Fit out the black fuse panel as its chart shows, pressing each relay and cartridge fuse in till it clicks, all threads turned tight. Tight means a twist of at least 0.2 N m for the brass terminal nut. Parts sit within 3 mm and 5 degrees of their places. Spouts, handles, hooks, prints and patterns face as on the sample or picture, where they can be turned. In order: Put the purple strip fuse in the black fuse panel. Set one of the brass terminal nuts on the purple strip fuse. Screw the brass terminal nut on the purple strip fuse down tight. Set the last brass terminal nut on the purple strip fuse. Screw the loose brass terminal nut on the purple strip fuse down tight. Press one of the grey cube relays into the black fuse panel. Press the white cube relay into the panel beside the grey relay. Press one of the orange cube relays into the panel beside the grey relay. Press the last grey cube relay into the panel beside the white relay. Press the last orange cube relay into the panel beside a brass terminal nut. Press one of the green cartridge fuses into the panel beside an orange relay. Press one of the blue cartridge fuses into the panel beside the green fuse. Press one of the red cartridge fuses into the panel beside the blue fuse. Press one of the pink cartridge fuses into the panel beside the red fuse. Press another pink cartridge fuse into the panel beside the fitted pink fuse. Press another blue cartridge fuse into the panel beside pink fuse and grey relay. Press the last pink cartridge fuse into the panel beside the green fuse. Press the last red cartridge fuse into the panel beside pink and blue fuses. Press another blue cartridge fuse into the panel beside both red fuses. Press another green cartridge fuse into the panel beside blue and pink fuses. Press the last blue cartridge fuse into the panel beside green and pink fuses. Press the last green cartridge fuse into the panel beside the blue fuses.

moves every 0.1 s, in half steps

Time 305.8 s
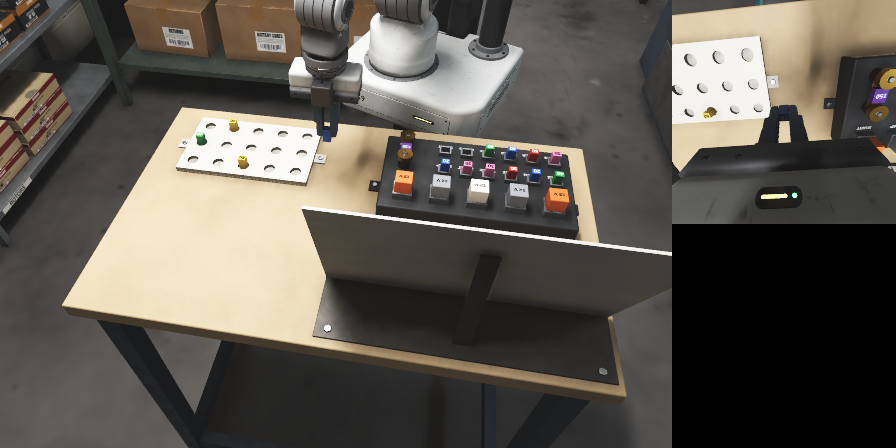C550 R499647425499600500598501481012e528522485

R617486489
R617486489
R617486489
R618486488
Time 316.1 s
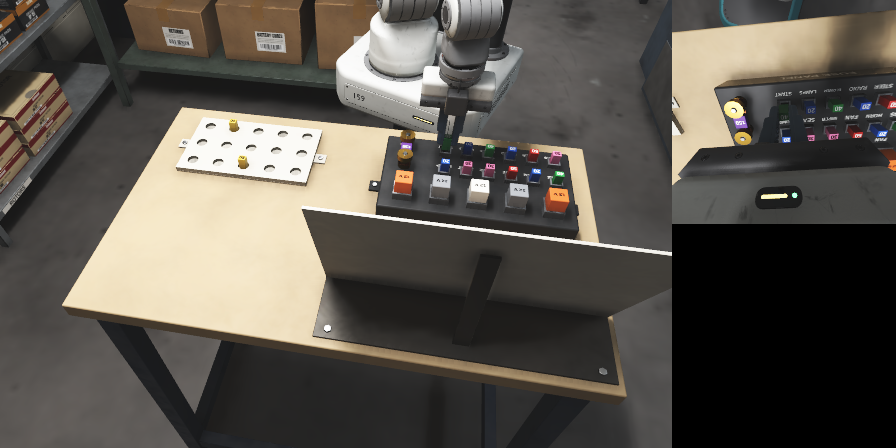C550 R549650422500600500598500481012e540522484

R500500500
hold
R500504500
R500510500
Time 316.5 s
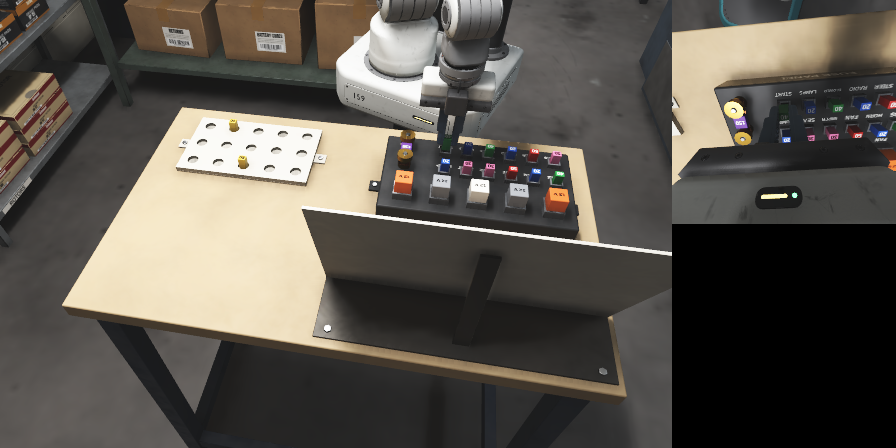C550 R549650422500600500598500481012e540522484

R501516498
R501520498
R498524499
R498530499
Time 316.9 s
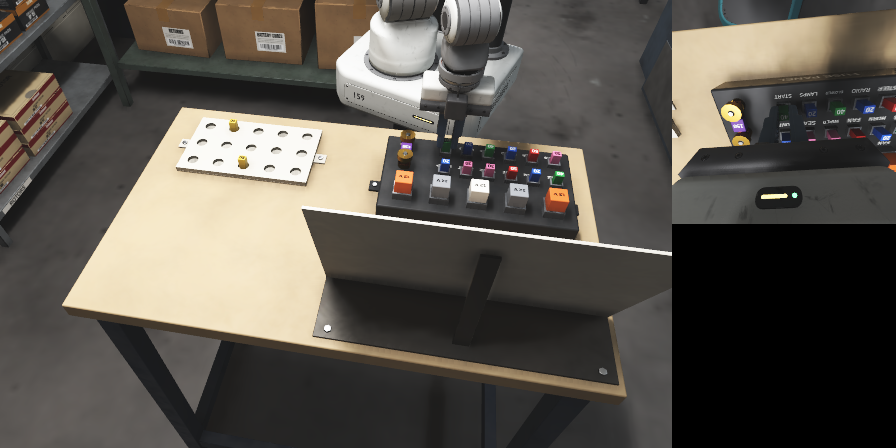C550 R549652422500600500598500481012e540523482

R498530499
hold
hold
R500510500
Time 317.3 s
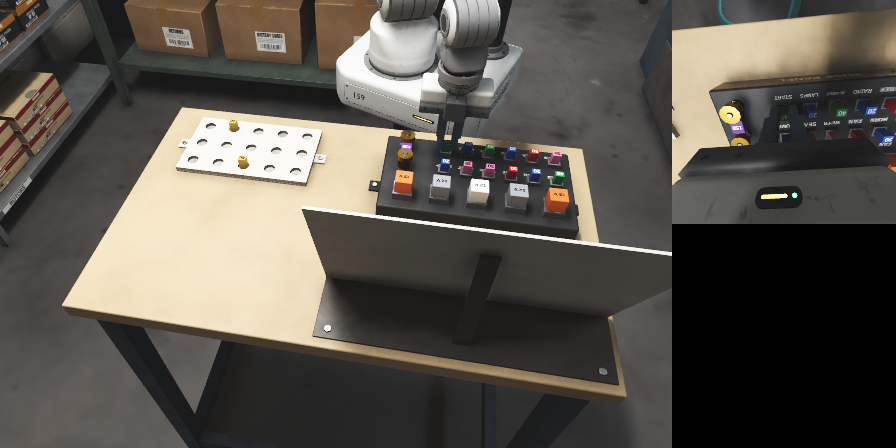C550 R549653422500600499598500481012e540523481

R500500500
R500496500
R500496500500500500511
hold
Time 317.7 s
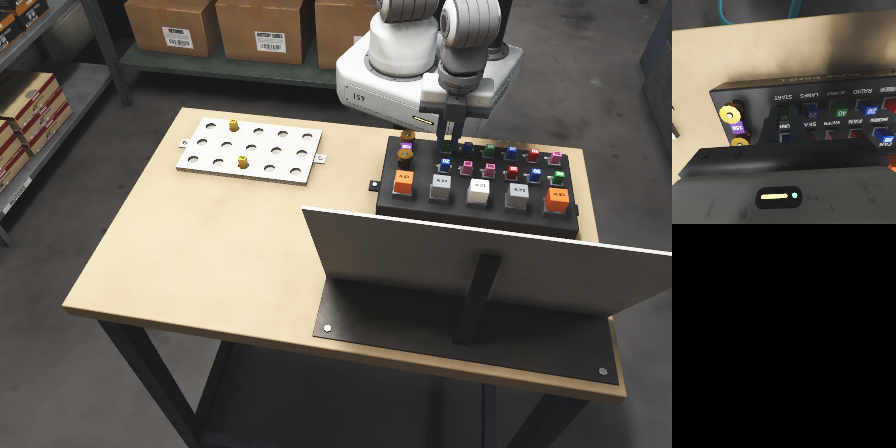C550 R549653422500600500598500481017e540523482

hold
hold
R500496500
R501476496
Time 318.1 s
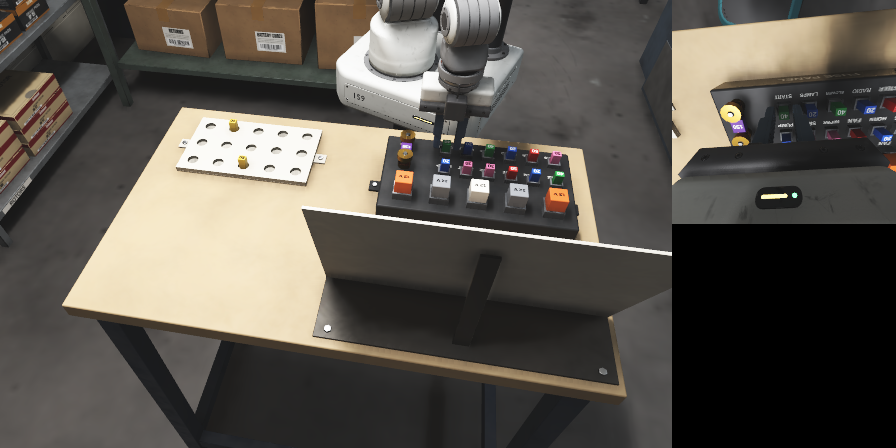C550 R549652422500600500598500481023e540523482

R503450487499500502536
R507426469
R512414453
R513416443
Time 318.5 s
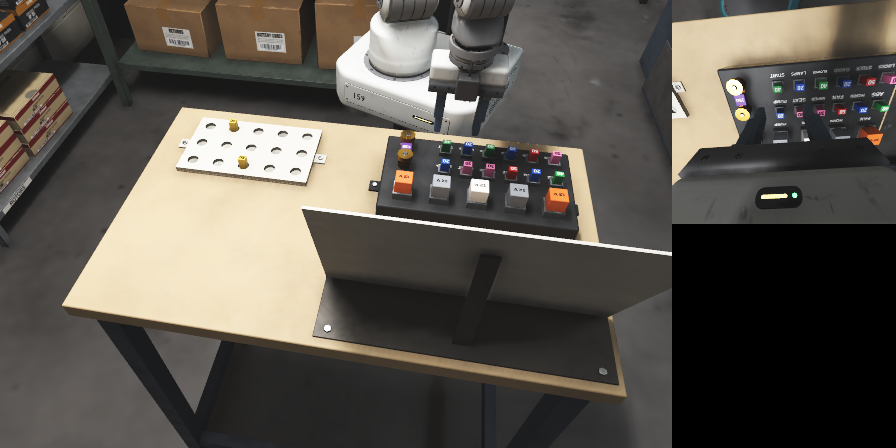C550 R550637415500600499598500481055e539521488

R512426448
R509442461
R507460472
R503478484
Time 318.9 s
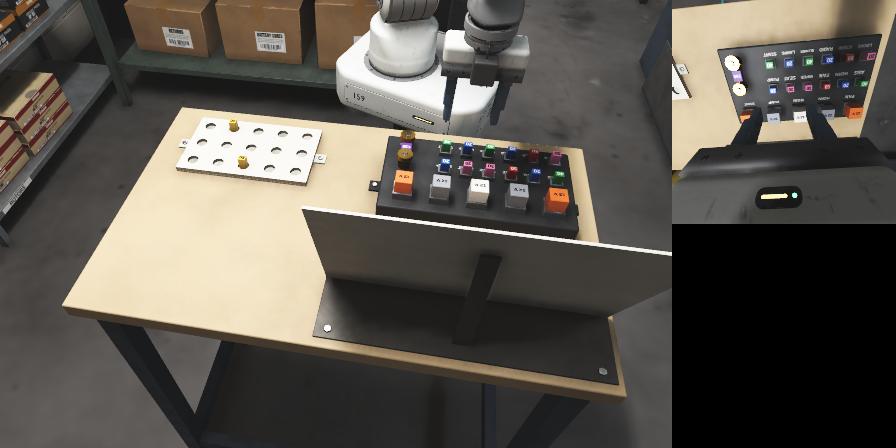C550 R552627407500600499598500481059e539521488

hold
hold
hold
hold
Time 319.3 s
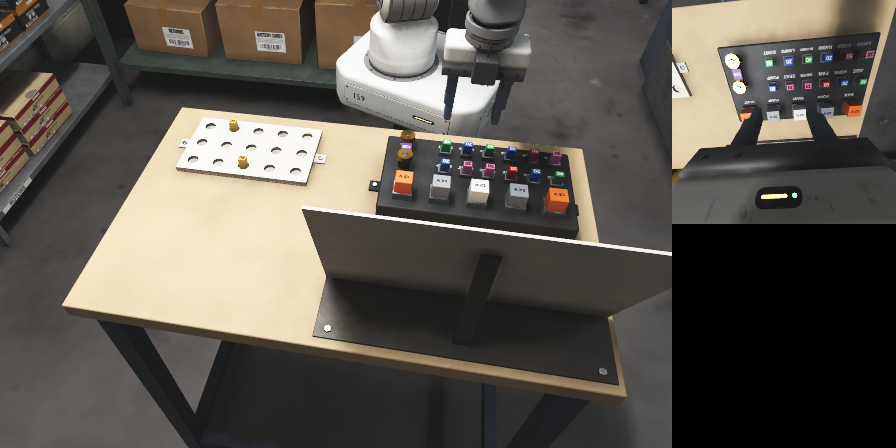C550 R552626407500600499598500481059e539521488

hold
hold
hold
hold
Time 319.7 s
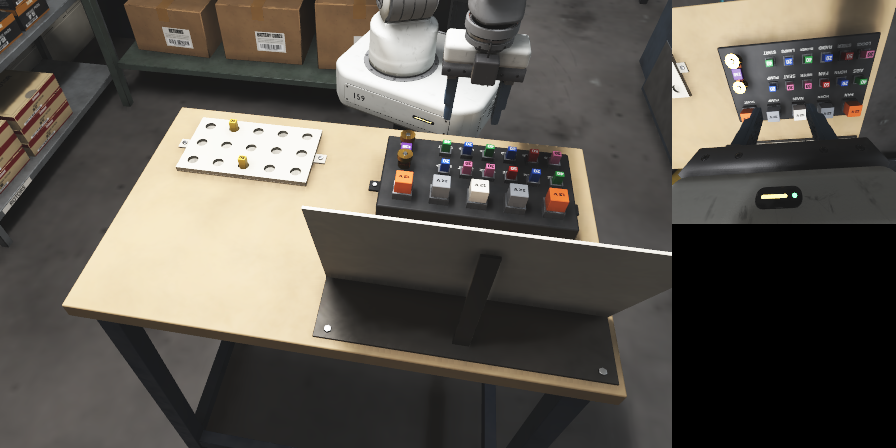C550 R552626407500600499598500481059e539521488

done
